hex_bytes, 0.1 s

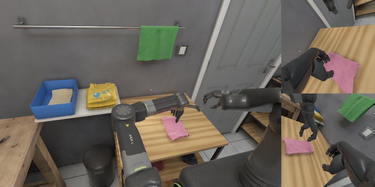R 459 552 692, -29 94 17, -81 -34 48, 35, tips 15 22 125, 21 72 125, 4 71 125, -13 72 122, -27 74 109. L 268 633 644, -3 100 -6, -35 -7 -93, 35, tips 15 -22 124, 21 -72 125, 4 -72 125, -13 -72 122, -28 -74 109. Base. Camera 731, 4 58 81, 100 -6 0

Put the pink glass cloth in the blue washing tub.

800800800800800800A1A8008008008008008008008008008008008008008008007EE7C98127FD80878E883800800800800800800800800800800800800800800800800800800
